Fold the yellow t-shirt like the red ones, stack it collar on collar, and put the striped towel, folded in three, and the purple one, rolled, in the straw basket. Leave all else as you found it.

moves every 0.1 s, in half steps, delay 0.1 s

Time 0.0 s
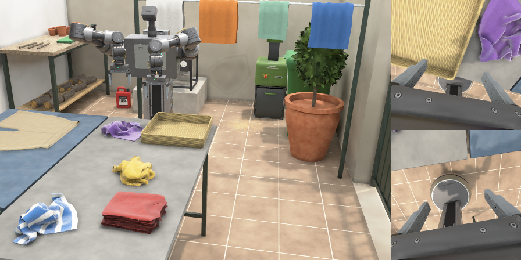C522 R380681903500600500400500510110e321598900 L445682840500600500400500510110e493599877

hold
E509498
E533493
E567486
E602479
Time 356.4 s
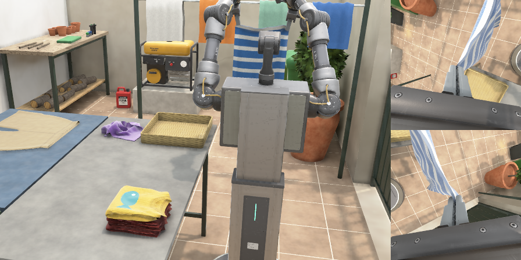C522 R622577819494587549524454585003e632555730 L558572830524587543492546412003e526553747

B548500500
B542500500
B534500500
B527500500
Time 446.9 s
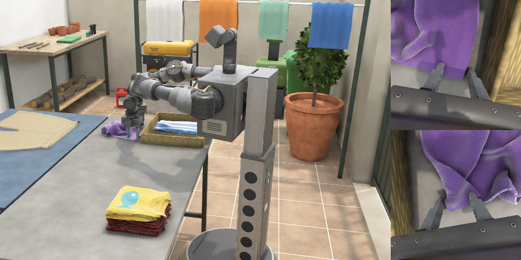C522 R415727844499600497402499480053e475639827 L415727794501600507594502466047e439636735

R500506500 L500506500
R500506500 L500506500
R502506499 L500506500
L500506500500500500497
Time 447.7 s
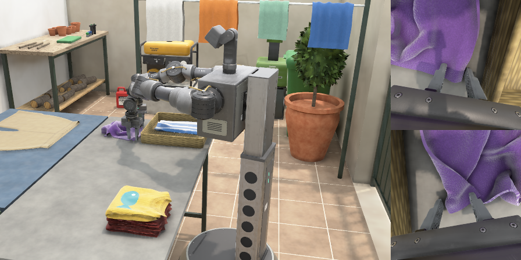C522 R415728844499600497402499480045e474640826 L415729794501600507594502466035e439637736

hold
R502506499500500500497
hold
R503504501499500498490 L502506499499500498490
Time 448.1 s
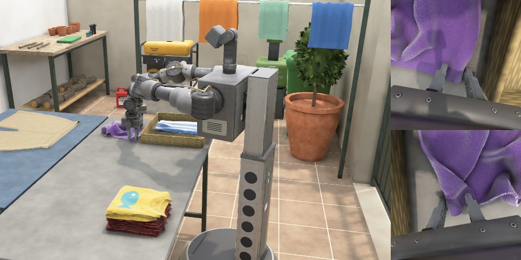C522 R415728844499600497402498480038e475640827 L415729794500600507594502466035e439637736

L502506499499500498490
R502506499499500498497 L502506499499500498497
hold
R502506499500500500490 L502506499499500498490
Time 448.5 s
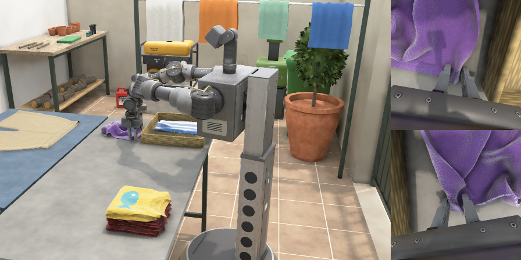C522 R415728844499600496402498480026e474640826 L415729794500600507594502466022e439637736

R502506499500500500490
R501506502499500498493 L502508499499500498497
hold
L502506499
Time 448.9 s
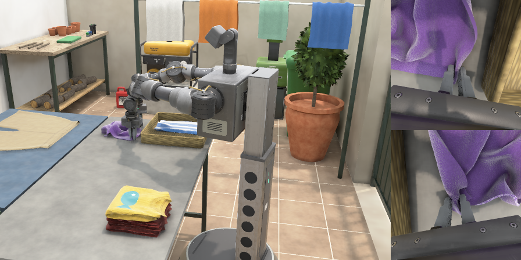C522 R415728844499600496402498480014e474640826 L415729794500600507594502466011e439637736

R500506500502500499493
R500506500500500500493 L502506499499500498495
R502506499500500500495 L502506499499500498495
R500506500499500498495 L502508499
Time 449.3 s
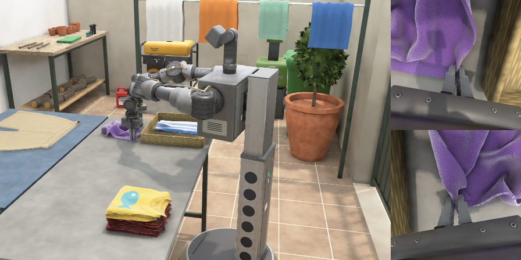C522 R415728844499600496402498480010e475640827 L415728794501600507594502466006e439637736

R501506502499500498495
L502506499
L502506499500500500490
hold
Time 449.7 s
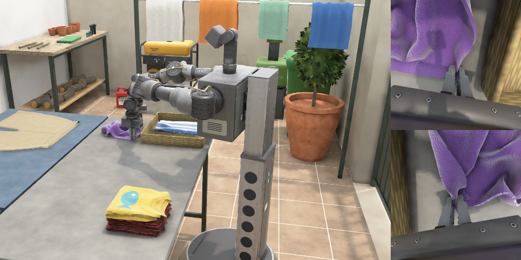C522 R415728844499600496402498480008e474640826 L415729794500600507594502466005e439637736

L500508500499500498500
hold
L500506500
R500506500
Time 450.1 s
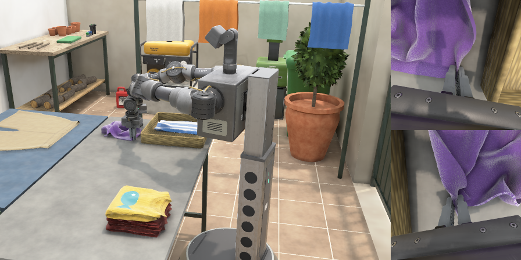C522 R415728844499600496402498480008e474640826 L415729794501600507594502466005e440637736

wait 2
R501496502500500500500 L499498498500500500500
R501484502500502500500 L499484498503500501500
R502464504499506503500 L497464497504498500500
R503444503498510505500 L495442494505498502500
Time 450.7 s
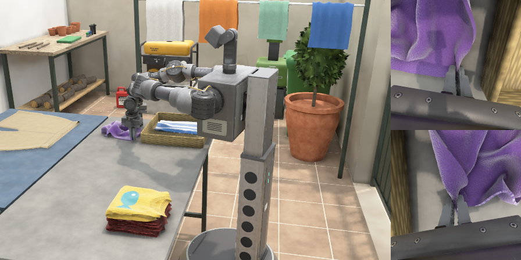C522 R415726844499600496402498481008e475637829 L415727794500600508594503466005e437634733

R503422501496514506500 L494422492506496504500
R504412500494514507500 L494410492509496505500
R504410500496514506500 L493410490509496505500
R504408498496514506500 L491410489507496506500
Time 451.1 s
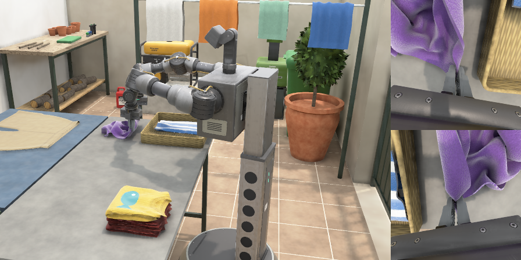C522 R415710845493600494401493490007e481624837 L413710792497599513595507469005e432622725

R505412496497512508500 L491410491505498506500e496434471
R505410496497512508500 L491408491505500506500e500430471
R506408495497512508500 L493408490505500506500
R505410491499512507500 L491410489502498505500
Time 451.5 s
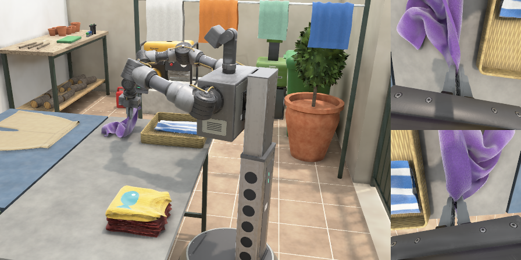C522 R416692844487599493401487499007e487612843 L412691790492598517595513471005e431609719

R504408489500512509500 L488410488502498505500
R503410488500512509500e529444507 L488410488503498507500
R506410489497510508500e530436498 L490410487505498506500
R505410487497510508500e528438494 L492410486505498506500
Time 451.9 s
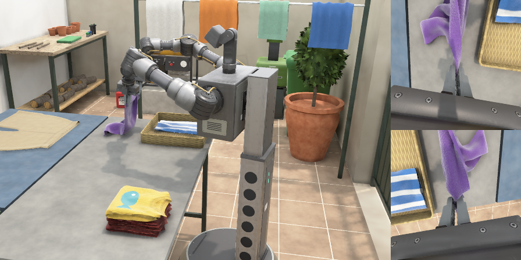C522 R417673842481598494402481507006e493600844 L409673788488597520594518472005e433597714

R506410484499512507500e527444492 L489412485503498507500
R506412484500512509500e527442488 L489412485503500507500e529436481
R507412486500512509500e528444485 L491412484503500507500e531436477
R507410486498512510500e526450484 L492410482503498507500e529444476
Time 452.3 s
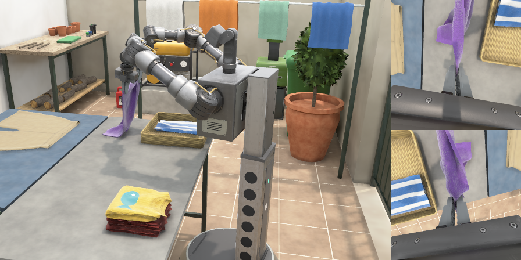C522 R418654839475597495404476515006e499588842 L407654785483596523594523473005e438585709

R505410482498512510500e524452480 L491412480504500509500e525454478
R506414480500510509500e527448477 L488414479504502509500e527454477
R505414478500510509500e526450475 L489416474504502509500e532448475
R506414475500512509500 L490414472504502509500e536446473
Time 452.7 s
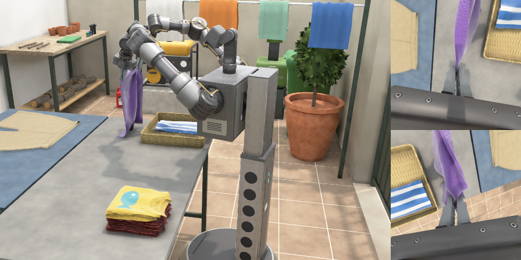C522 R419636835468595496407470522006e505577837 L405636781478594526592529473005e444575704

R507414473500512511500e523456468 L491416471502502510500
R506414469500512511500e527452462 L489414470502502510500
R505414467500512511500 L488416468502502510500
R506414464500512511500 L488414464502502510500
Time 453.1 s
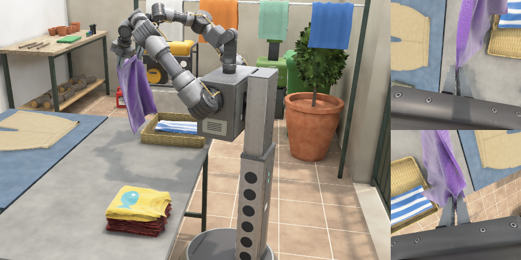C522 R420618829461592499412463530006e509568829 L403618776472592529589535473005e451566700

R508418464500512511500 L488418464502502510500
R506416460500512509500e521458444 L487416462502502510500
R506416460500512509500e520458436 L488416459502502510500
R506418460500510511500e514468439 L488418459504502509500
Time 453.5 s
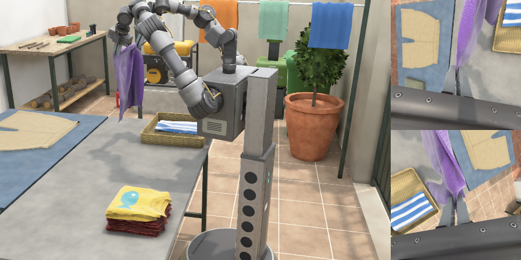C522 R421601821455589503418457537006e513560818 L401601768467589531587542472004e458560696

R506426460500510511500e508476444 L489428461504502509500
R505438467501508508500 L490440467501502508500
R504456479500506504500 L492458477501500506500
R501474488499504503500 L494474487500500504500
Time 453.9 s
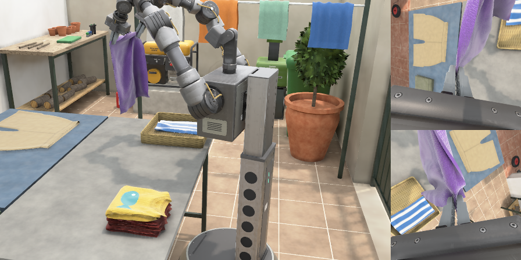C522 R423586813450586506423452542006e514556808 L399586761463586534584547471004e463556695

R501488497 L495490494
R499496503501502502500
hold
hold
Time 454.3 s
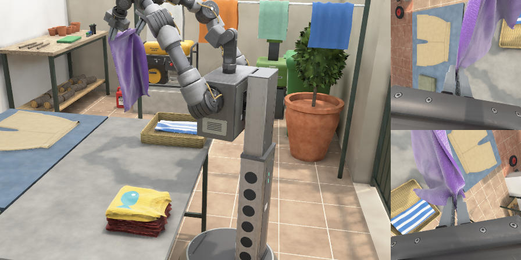C522 R423584811449586507424451543006e515556806 L399584760462586535583548471004e464556695

hold
hold
hold
hold
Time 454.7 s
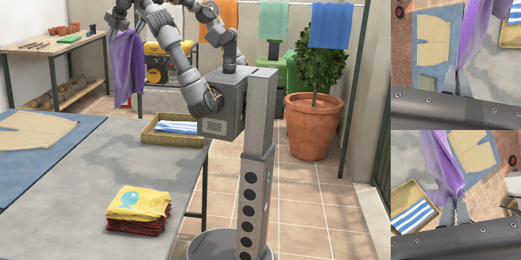C522 R423584811449586507424451543006e515556806 L399584760462586535583548471004e464556695

hold
hold
hold
hold
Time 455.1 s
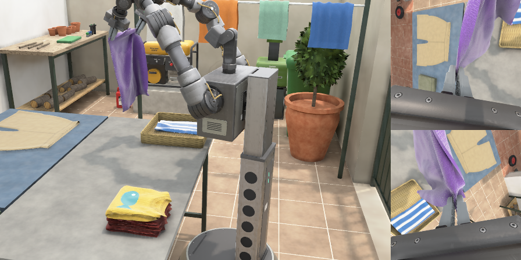C522 R423584811449586507424451543006e515556806 L399584760462586535583548471004e464556695

hold
hold
hold
hold
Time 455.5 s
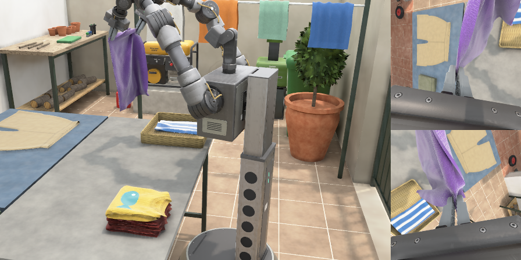C522 R423584811449586507424451543006e515556806 L399584760462586535583548471004e464556695

hold
hold
hold
hold
